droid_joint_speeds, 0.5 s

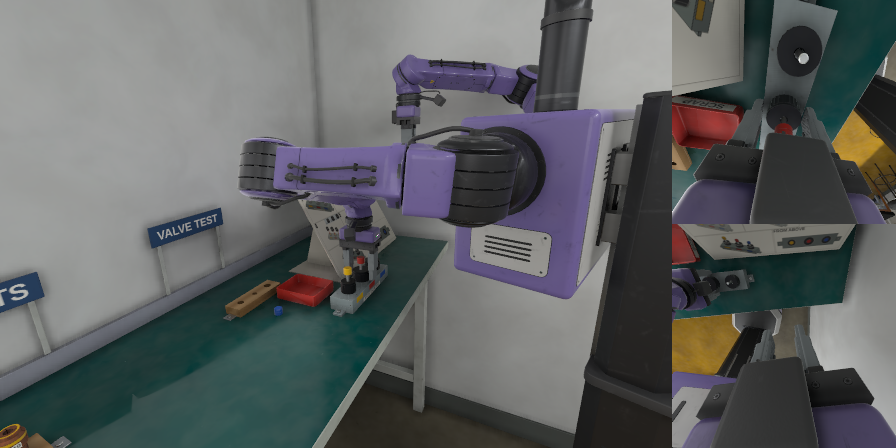R joints 137 43 67 100 -17 -117 68, 460 -181 348, 0 0 -100, 39 -92 0, 31. L joints 95 31 71 108 -66 -87 30, 433 66 54, 0 0 -100, -95 -31 0, 56. Torso joints 713. Base. Camera -122 651 419, 71 -65 -27, -68 -73 -5

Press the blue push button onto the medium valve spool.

[0.00, 0.00, 0.00, 0.00, 0.00, 0.00, 0.00, 0.67, 0.14, 0.03, 0.04, 0.04, 0.17, -0.09, -0.01, 0.40, 0.001, 0.000, 0.000, 0.000]
